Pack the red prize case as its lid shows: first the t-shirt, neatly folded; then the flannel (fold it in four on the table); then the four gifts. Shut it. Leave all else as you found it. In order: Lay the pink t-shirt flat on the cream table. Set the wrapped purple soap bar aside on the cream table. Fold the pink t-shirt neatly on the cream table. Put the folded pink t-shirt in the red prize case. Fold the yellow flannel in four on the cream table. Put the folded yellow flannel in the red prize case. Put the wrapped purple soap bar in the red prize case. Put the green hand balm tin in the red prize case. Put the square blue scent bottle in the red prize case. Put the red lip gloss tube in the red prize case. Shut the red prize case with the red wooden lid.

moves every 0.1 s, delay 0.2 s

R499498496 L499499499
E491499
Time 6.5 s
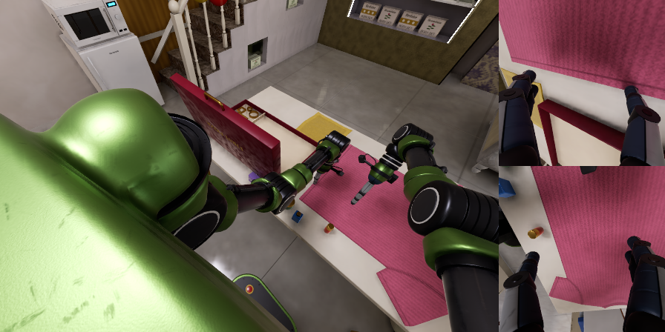C553 R615666345500600500575500567126t500425646i512574647m488574647e591582282 L597699389536588532434548441126t500575645i512426647m488426647e524636324 E548553

E468496
E434491
E400487
E372483
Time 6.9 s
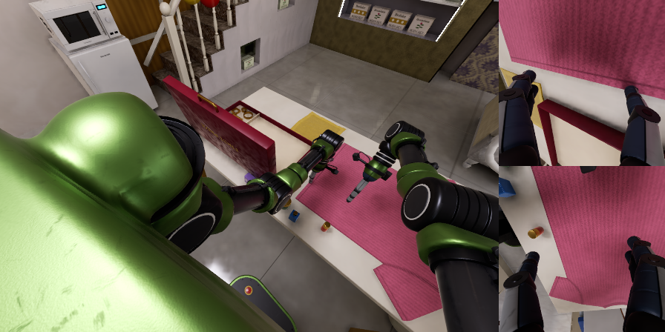C553 R608666351500600500570500571126t500425646i512574647m488574647e588582287 L588699394534588534438548438126t500575645i512426647m488426647e519636325 E545553

R499499496 E358481
E358481
E374483
E402487
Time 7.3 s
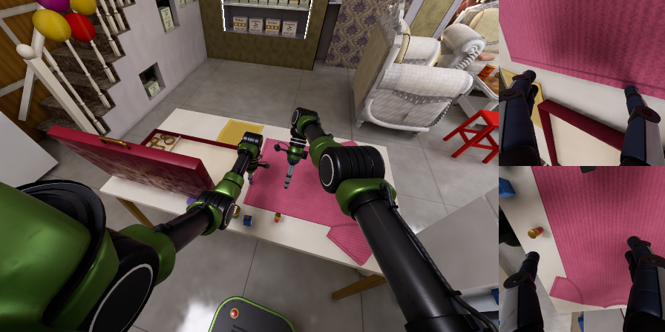C549 R537667385500600500527500596126t500425646i512574647m488574647e551584320 L498700413513588546477548415126t500575645i512426647m488426647e472637319 E516549

E440492
hold
hold
hold
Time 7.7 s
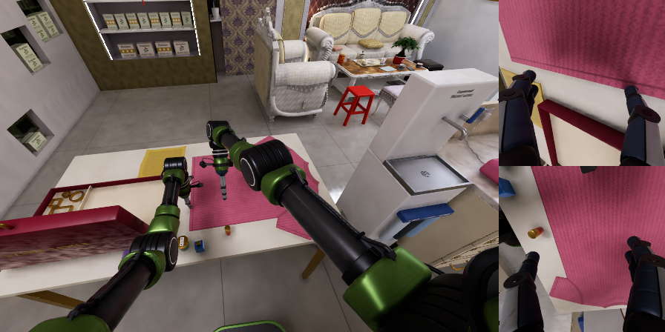C546 R475668385500600500487500599126t500425646i512574647m488574647e513585330 L428701396494588547511548413126t500575645i512426647m488426647e441638299 E493546

hold
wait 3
R503499498501501500500
R506500501501503500500
R510503505502505500500
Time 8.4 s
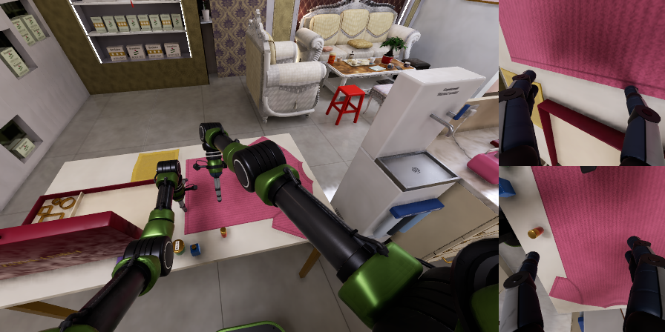C546 R472668385500600500485500599126t500425646i512574647m488574647e511585331 L425701394493588547513548413126t500575645i512426647m488426647e440638297 E491546

R515506510503509499500
R520509515504513499500e515527502
R526512519505517498500e520534500
R533514523506521498500e524538500
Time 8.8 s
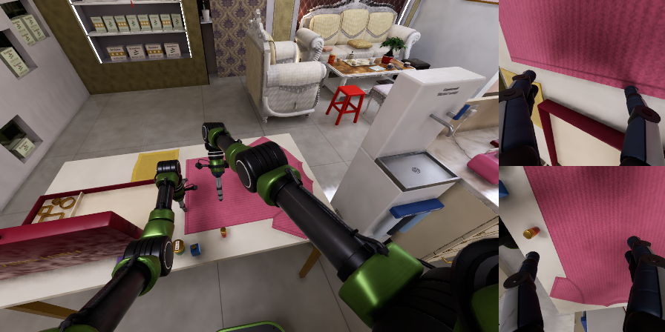C546 R474669387501600502491498600126t500425646i512574647m488574647e513586331 L425701394493588547513548413126t500575645i512426647m488426647e440638297 E491546

R539516524507524498500e528542500
R546517524507528498500
R552517522507531498500
R558517519507534498500
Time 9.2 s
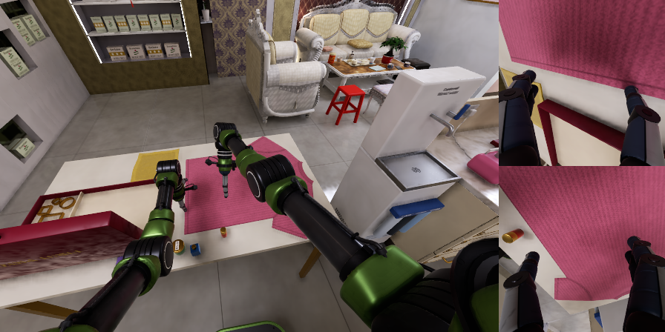C546 R483674395504600507512492599126t500425646i512574647m488574647e519597331 L425701394493588547513548413126t500575645i512426647m488426647e440638297 E491546

R562517515507536498500
R566515509507538499500
R569514503506539500500
R570512495505540501500
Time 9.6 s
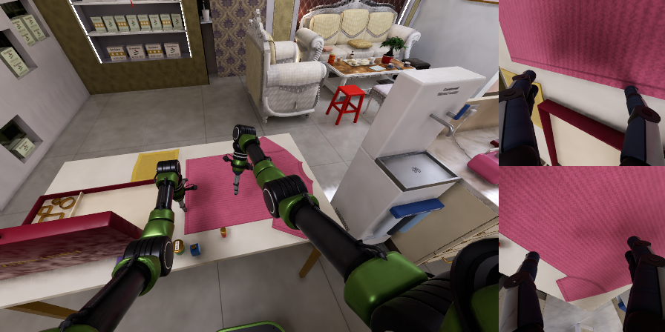C546 R503680402511599512550484585126t500425646i512574647m488574647e533617328 L425701394493588547513548413126t500575645i512426647m488426647e440638297 E491546

R570509487504541501500 L501498499
R569507478502541502500
R566504471502541503500
R561501464501540504500
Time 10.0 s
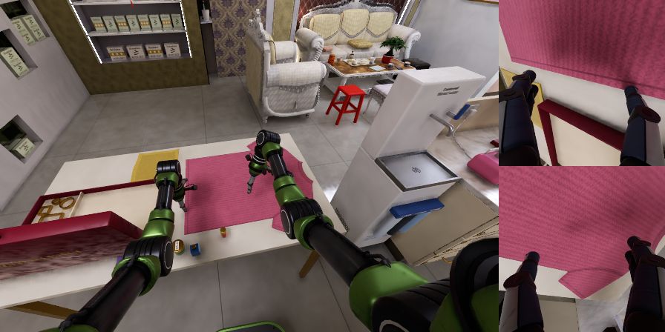C546 R521683401514598512577482561126t500425646i512574647m488574647e543629321 L425701394493588547513548413126t500575645i512426647m488426647e439638297 E491546

R556498459500538505500
R550495454500536506500
R543493452499534507500
R537491451499531507500
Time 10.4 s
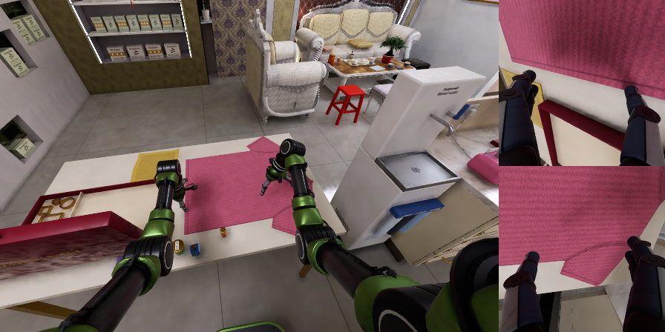C546 R540684391514599507596485524126t500425646i512574647m488574647e553643308 L425701394493588547513548413126t500575645i512426647m488426647e439638297 E491546

R531490452499529507500
R525489455499526506500
R519489458498522506500
R515489463498519505500
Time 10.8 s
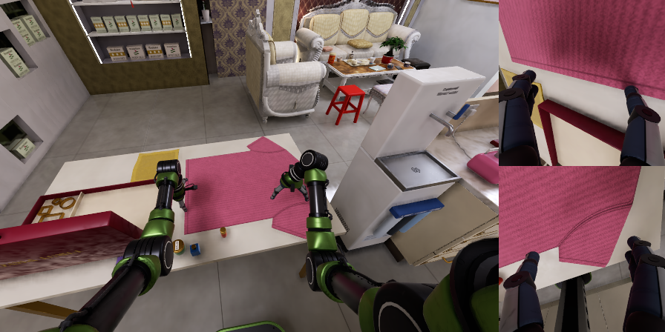C546 R551682377508600503599493492126t500425646i512574647m488574647e560653294 L425701394493588547513548413126t500575645i512426647m488426647e439638298 E491546

R511490469499515505500
R508491475499512504500
R505494482499508503500
R503496488499505502500
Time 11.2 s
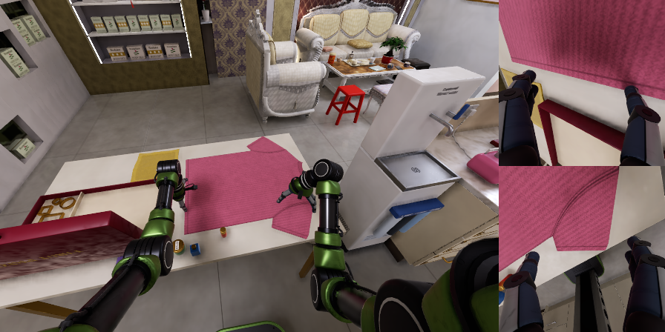C546 R556678365501600501596499471126t500425646i512574647m488574647e562658281 L425701395493588547513548413126t500575645i512426647m488426647e439638298 E491546

hold
hold
hold
hold
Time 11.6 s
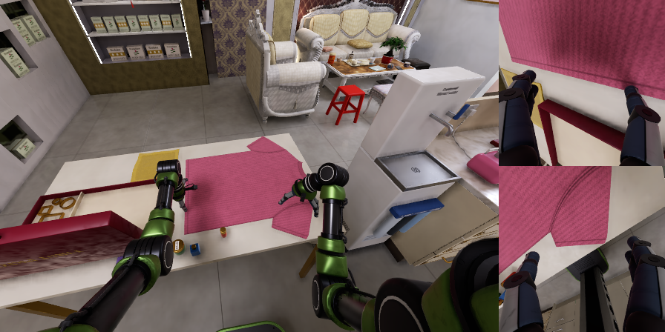C546 R556678362500600500594500467126t500425646i512574647m488574647e562659279 L425701395493588547513548413126t500575645i512426647m488426647e439638298 E491546

hold
hold
R500498499
R500498498
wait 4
L497491498503493502500
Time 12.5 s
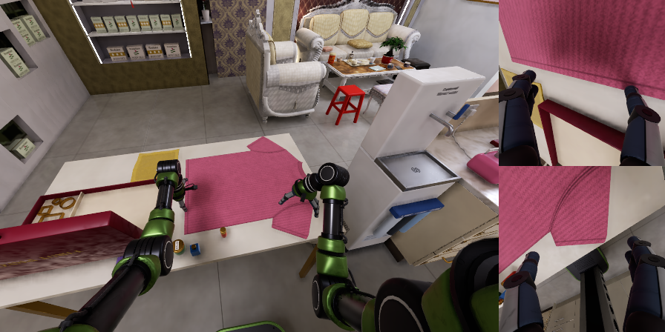C546 R556677362500600500594500467126t500425646i512574647m488574647e562659279 L425701395493588547513548413126t500575645i512426647m488426647e439638298 E491546

L494482498506487505500
L491474497508481507500
L490470497509479508500
L489469497509478508500
L489469498510478508500
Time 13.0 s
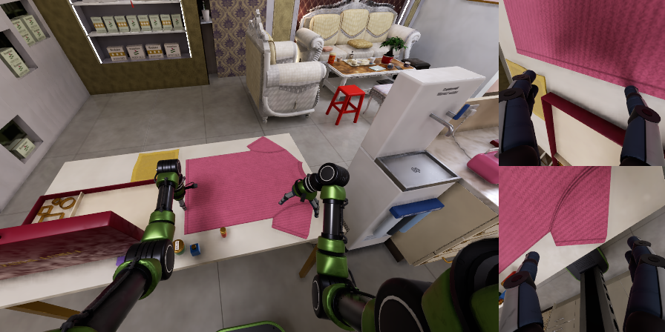C546 R556677362500600500594500467126t500425646i512574647m488574647e562659279 L423696394483585550521553418126t500575645i512426647m488426647e441641294 E491546

L489469498510477508500
L489469498510477508500
L489469498510477508500
L489469499510478508500
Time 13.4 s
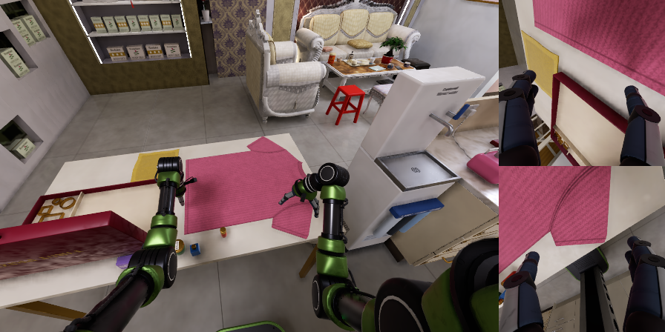C546 R556677362500600500594500467126t500425646i512574647m488574647e562659279 L420688394466578552533562428126t500575645i512426647m488426647e442643292 E491546

L490469499509478508500
L489469499509478508500
L489469499510477508500
L489469499510477508500
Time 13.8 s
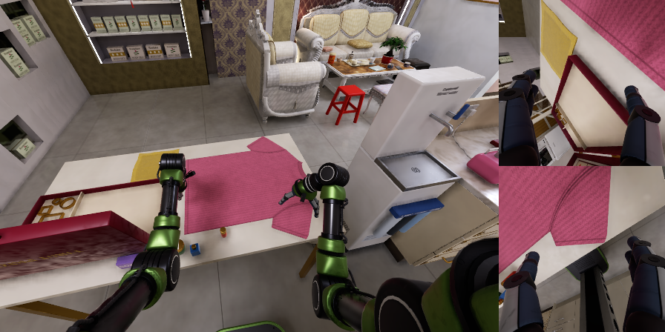C546 R556677362500600500594500467126t500425646i512574647m488574647e562659279 L416679394448570549542571444126t500575645i512426647m488426647e444644291 E491546

L489469499510477508500
L489469499510478508500
L489469499509478508500
L488469499509478508500
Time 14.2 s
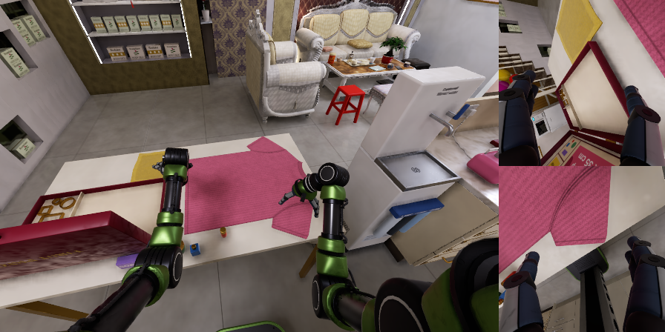C546 R556677362500600500594500467126t500425646i512574647m488574647e562659279 L412669394432560542547580462126t500575645i512426647m488426647e446642293 E491546

L488469499510477508500
L488470499510477508500
L488469499510477508500
L488469499509478508500
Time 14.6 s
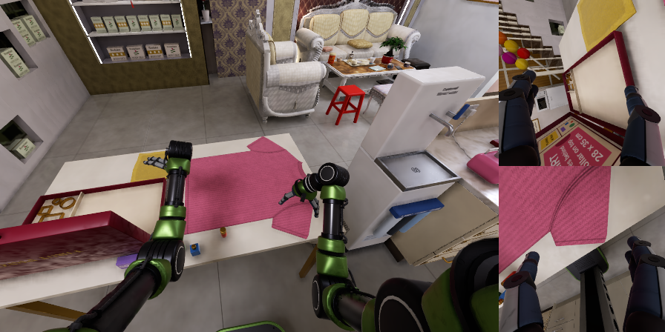C546 R556677362500600500594500467126t500425646i512574647m488574647e562659279 L408659394417549528547587484126t500575645i512426647m488426647e448638298 E491546

L488469500509478508500
L488469500510478508500
L488469500510477508500
L489470500509479508500
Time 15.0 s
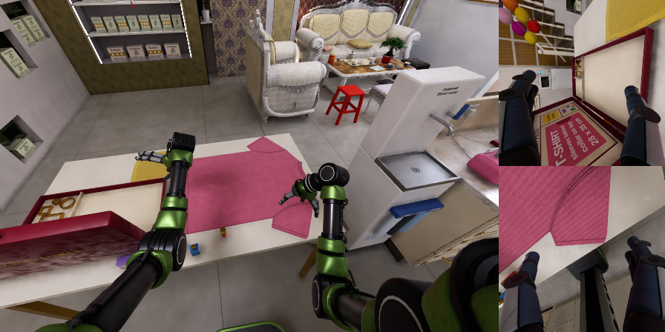C546 R556677362500600500594500467126t500425646i512574647m488574647e562659279 L404650393409540511541591503126t500575645i512426647m488426647e448633303 E491546

L492478499507484506500
L495486499
hold
hold
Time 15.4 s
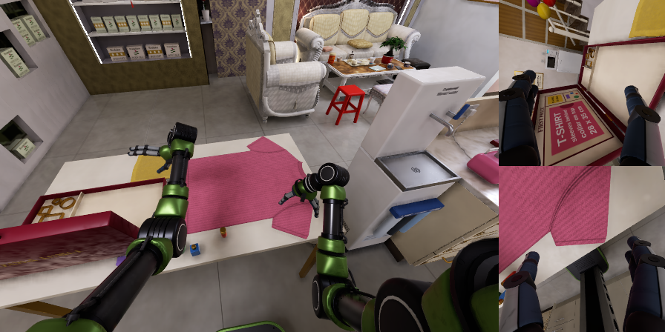C546 R556677362500600500594500467126t500425646i512574647m488574647e562659279 L401642393406533496532593518126t500575645i512426647m488426647e448628308 E491546

hold
hold
hold
hold
L499499498
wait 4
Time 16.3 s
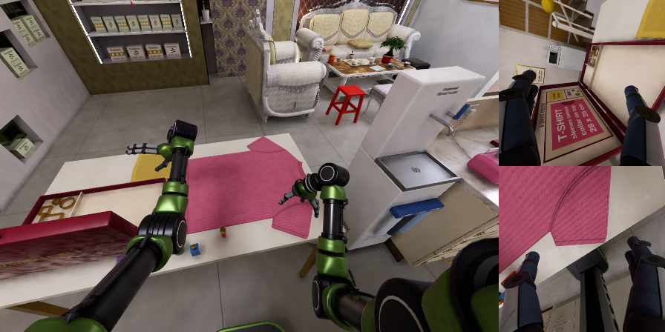C546 R556677362500600500594500467126t500425646i512574647m488574647e562659279 L400640393405532494530593521126t500575645i512426647m488426647e448627309 E491546

R499499498
R499499497 B502499500
R498499495 B504498500
R498500493 B506497500
R497500491 B507497500
R497500488 B509496500
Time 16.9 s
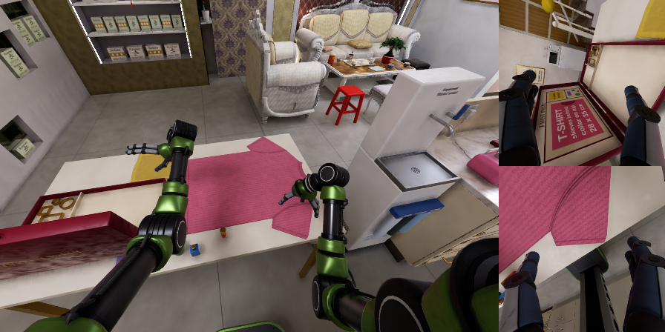C546 R556677362500600500594500467126t500425646i512574647m488574647e562659279 L400640393405532494530593521126t500575645i512426647m488426647e448627309 E491546

R496499485 B510495500
R495499484 B511495500
R495499483 B511494500
R494499481 L500499498 B513494500
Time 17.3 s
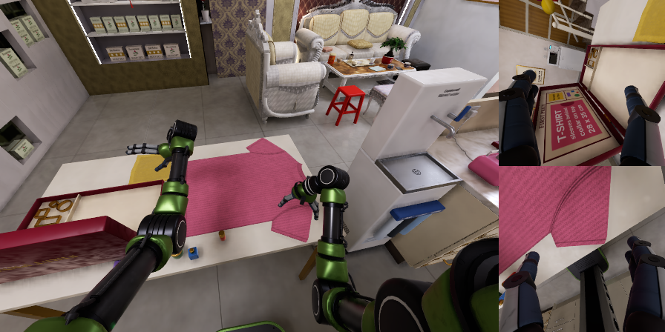C546 R555677359500600500594500467126t500425646i512574647m488574647e562660276 L400640393405532494530593521126t500575645i512426647m488426647e448627309 E491546

R494500480 B514493500
R494500479 B515493500
R493500478 B515493500
R493499477 B515493500
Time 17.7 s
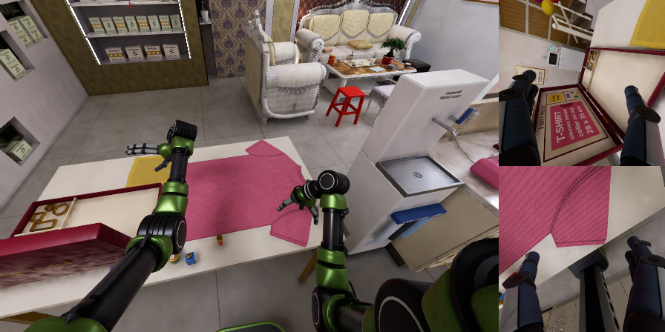C546 R554677354500600500594500467126t500425646i512574647m488574647e561661271 L400640393405532494530593521126t500575645i512426647m488426647e448627309 E491546

R493499476 B516493499
R493499476 B516492499
R493499476 B516492500
R493500477 B515492500
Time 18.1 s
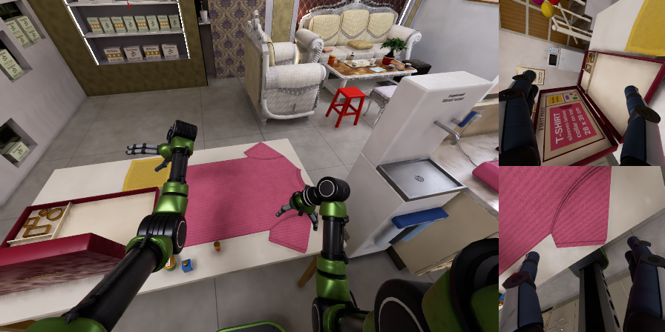C546 R552677347500600500594500467126t500425646i512574647m488574647e560662265 L400640393405532494530593521126t500575645i512426647m488426647e448627309 E491546

R493499477 B515493500
R493499478 B514494500
R493499479 B513494500
R493500480 B512494500
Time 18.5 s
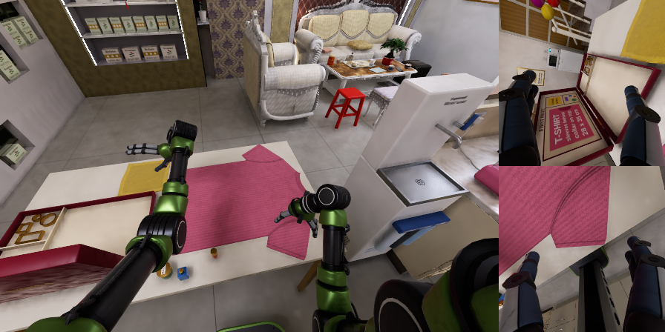C546 R550677340500600500594500467126t500425646i512574647m488574647e559663258 L400640393405532494530593521126t500575645i512426647m488426647e448627309 E491546

R495499481 B512494500
R496500483 B511495500
R496499485 B509496500
R496500487 B508496500
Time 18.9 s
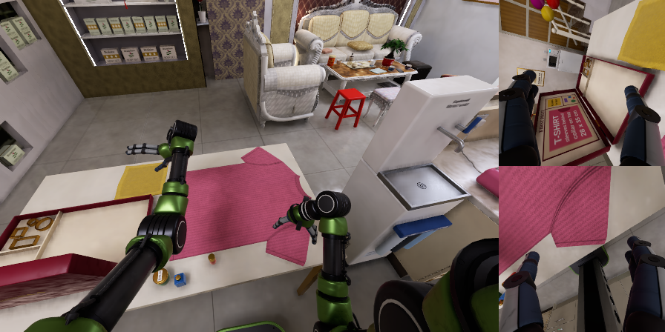C546 R548677334500600500594500467126t500425646i512574647m488574647e558663252 L400640393405532494530593521126t500575645i512426647m488426647e449627309 E491546

R496499489 B506497500
R497499491 B505498500
R498500493 B503499500
hold
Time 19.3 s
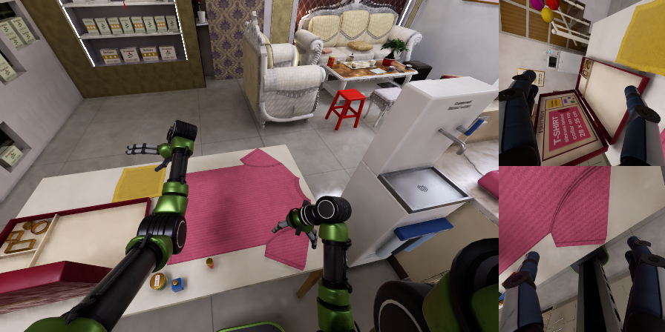C546 R546677330500600500594500467126t500425646i512574647m488574647e558663248 L400640393405532494530593521126t500575645i512426647m488426647e448627309 E491546

hold
hold
hold
R500499499
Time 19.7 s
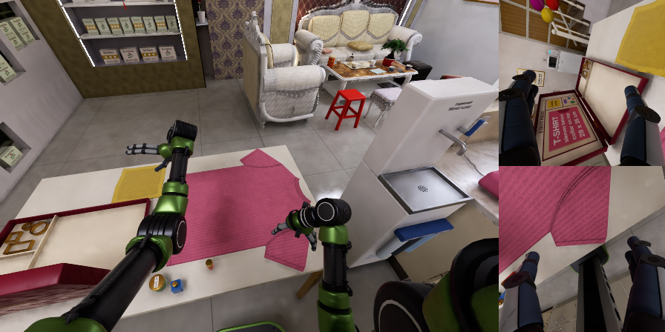C546 R546677329500600500594500467126t500425646i512574647m488574647e558663247 L400640393405532494530593521126t500575645i512426647m488426647e448627309 E491546

hold
hold
R501502498500503500500t500506500i500494500m500494500 L504505492503497497500t500494500i500506500m500506500
R502504498500505500500t500512500i500488500m500488500 L508512485506493493500t500488500i500512500m500512500
R503507497500507500500i500489500m500489500 L512517479508490490500t500488500i500512500m500512500
